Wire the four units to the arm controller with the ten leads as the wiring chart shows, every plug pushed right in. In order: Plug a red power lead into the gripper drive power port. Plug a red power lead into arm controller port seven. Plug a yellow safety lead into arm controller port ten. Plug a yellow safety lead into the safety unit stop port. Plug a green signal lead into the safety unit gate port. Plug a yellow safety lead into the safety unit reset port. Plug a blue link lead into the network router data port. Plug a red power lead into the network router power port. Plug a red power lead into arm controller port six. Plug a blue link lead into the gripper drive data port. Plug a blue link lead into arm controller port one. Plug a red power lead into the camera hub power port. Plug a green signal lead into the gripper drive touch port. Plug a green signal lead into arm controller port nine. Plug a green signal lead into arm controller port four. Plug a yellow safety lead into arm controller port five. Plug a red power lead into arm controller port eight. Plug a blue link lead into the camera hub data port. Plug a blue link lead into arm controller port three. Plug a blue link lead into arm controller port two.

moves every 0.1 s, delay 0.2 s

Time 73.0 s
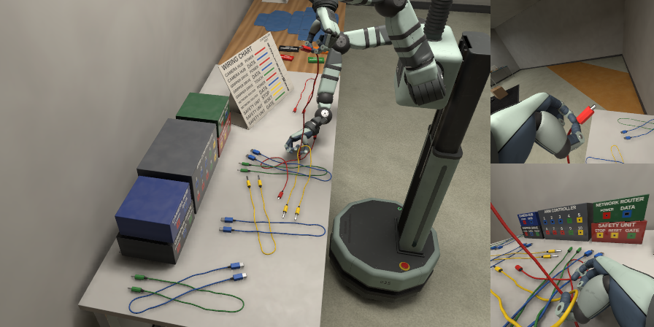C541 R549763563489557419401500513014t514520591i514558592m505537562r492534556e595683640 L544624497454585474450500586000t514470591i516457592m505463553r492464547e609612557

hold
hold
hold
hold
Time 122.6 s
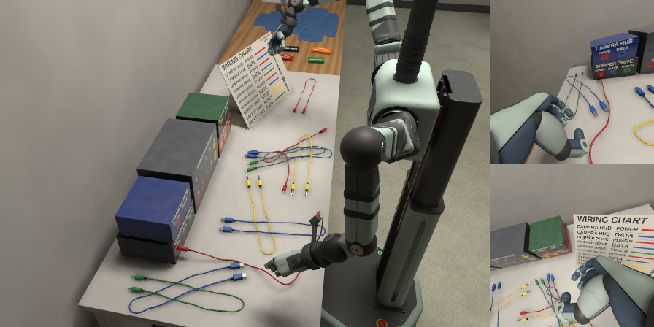C541 R531682617493553415444568547014t514520590i514558591m505537562r492534556e610614615 L528739417484584552596500529015t514480591i514441592m506463562r492467555e566641413

L536506482501517500500e516519482
L534507484502517500500e521517482
L531508486502518500500e519519484
L527509488501518500500
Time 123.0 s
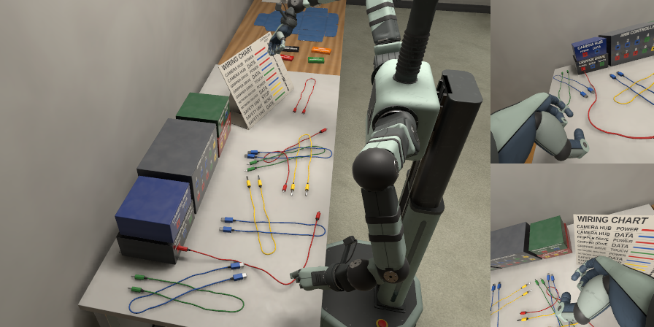C541 R531682617493553415444568547014t514520590i514558591m505537562r492534556e610614615 L543741410497583555600500506015t514480591i514441592m506463562r492467555e570647407

L522509490501517499500
L518509492501515499500
L512507495501511500500
L508504497500507500500
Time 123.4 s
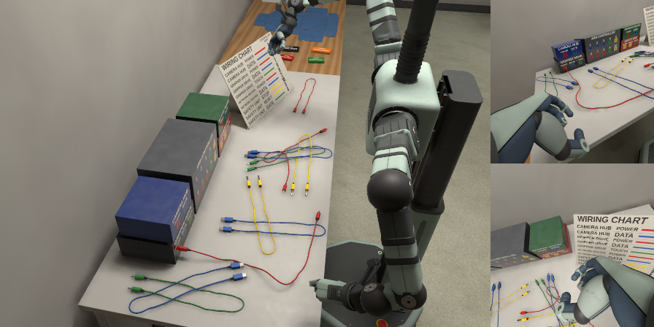C541 R531682617493553415444568547014t514520590i514558591m505537562r492534556e610614615 L556746403514582555597499476015t514480591i514441592m506463562r492467555e578658400

L504501499500504500500
L502500500
hold
hold
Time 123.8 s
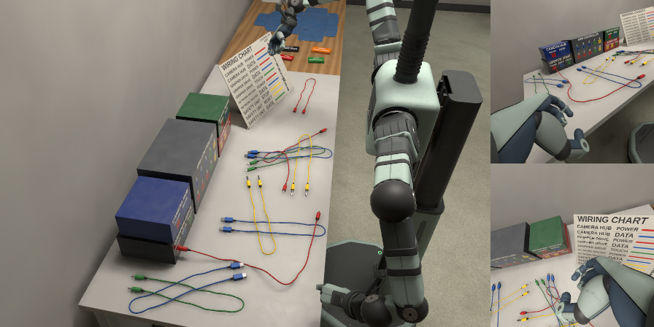C541 R531682617493553415444568547014t514520590i514558591m505537562r492534556e610614615 L559748402520582554594500466015t514480591i514441592m506463562r492467555e579660399

hold
hold
L501499501
L501499502
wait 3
